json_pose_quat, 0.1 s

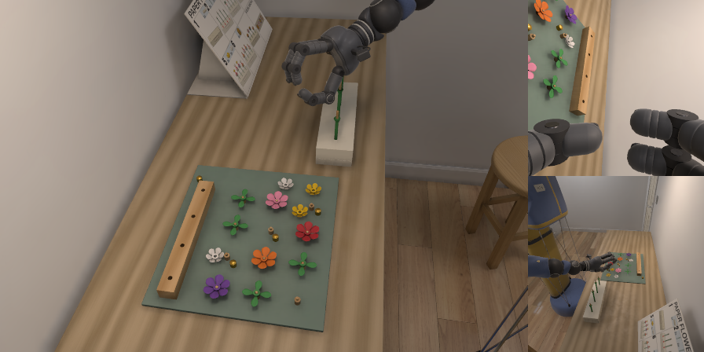R 720 -217 232, 52 78 -34, 47 7 88, 20, tips 0 -22 159, 15 20 160, -15 20 160. Base. Camera 427 575 817, 31 -63 -71, -92 -38 -6
{"arm": {"position": [0.720, -0.217, 0.232], "rotation": [0.065, 0.372, 0.729, 0.571], "gripper": 0.020, "thumb": [0.000, -0.022, 0.159], "index": [0.015, 0.020, 0.160], "middle": [-0.015, 0.020, 0.160]}, "base": [0.000, 0.000, 0.000]}

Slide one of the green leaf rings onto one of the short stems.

{"arm": {"position": [0.734, -0.197, 0.232], "rotation": [0.080, 0.306, 0.775, 0.547], "thumb": [0.000, -0.023, 0.159]}}
